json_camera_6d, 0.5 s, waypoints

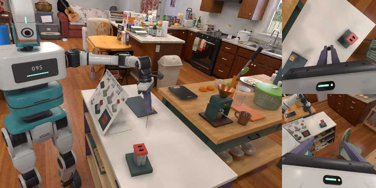R -639 -94 642, 70 65 30, -20 58 -79, 128. L 42 85 1016, 11 92 39, -34 40 -85, 15. Base. Camera 793, 10 -88 -47
{"right": {"position": [-0.639, -0.094, 0.642], "rotation": [0.688, -0.490, -0.536, -0.199, 0.582, -0.788], "gripper": 0.128}, "left": {"position": [0.042, 0.085, 1.016], "rotation": [0.935, 0.036, -0.354, -0.338, 0.400, -0.852], "gripper": 0.015}, "base": [0.000, 0.000, 0.000]}

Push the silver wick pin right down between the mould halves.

{"right": {"position": [-0.639, -0.094, 0.642], "rotation": [0.688, -0.490, -0.536, -0.199, 0.583, -0.788], "gripper": 0.128}, "left": {"position": [0.012, 0.148, 0.869], "rotation": [0.778, 0.148, -0.611, -0.624, 0.300, -0.722], "gripper": 0.000}, "base": [0.000, 0.000, 0.000]}
